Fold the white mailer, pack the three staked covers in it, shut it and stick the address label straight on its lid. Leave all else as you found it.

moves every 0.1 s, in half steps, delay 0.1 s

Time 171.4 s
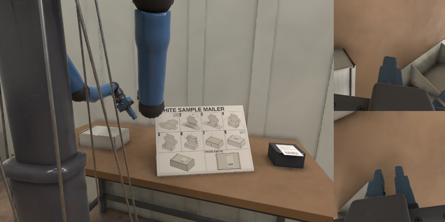C513 R478559509497599515548489587021e491533428 L459574536558579481575439476000e405523470

B498449499
B498453499
B499460500
B499467500
B499474499
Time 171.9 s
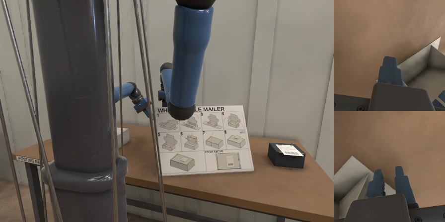C513 R505559502496599515548489587021e518533420 L485574528558579481575439476000e431523462

B499482500
B500491500
hold
hold
R496500501
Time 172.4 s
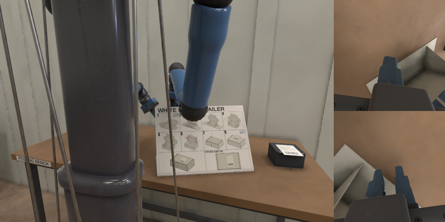C513 R513559499497599515548489587021e526533418 L493574526558579481575439476000e439523460

hold
hold
hold
hold
hold
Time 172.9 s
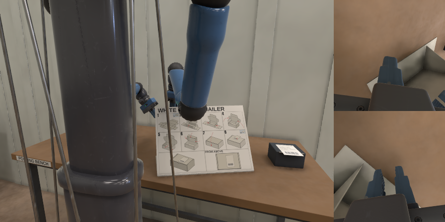C513 R512559499497599515548489587021e526533418 L493574526558579481575439476000e439523460

hold
R528494522511510495500
R561488544521522491500
R575484549524526488500
R578482546526524488500
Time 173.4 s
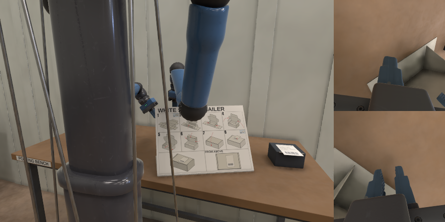C513 R521557505503597524556478580021e527533418 L493574526558579481575439476000e439523460

R580480544526524486500
R581476539526524486500
R584472536527524484500
R587470532527524484500
R591468529527522484500
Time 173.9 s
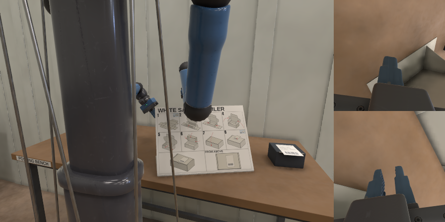C513 R541552516521588542567456560021e530533418 L493574526558579481575439476000e439523460

R594468524525520482500
R594466518525520482500
R593462514527520482500
R594460509526520480500
R597458503526518478500
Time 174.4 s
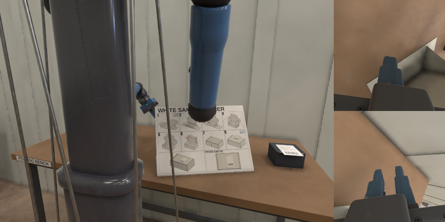C513 R566543522543571555567434533021e534533417 L493574526558579481575439476000e439523460

R598458496525516476500
R597456493525516476500
R597456486525516474500
R596458480522514472500
R592458473522510470500
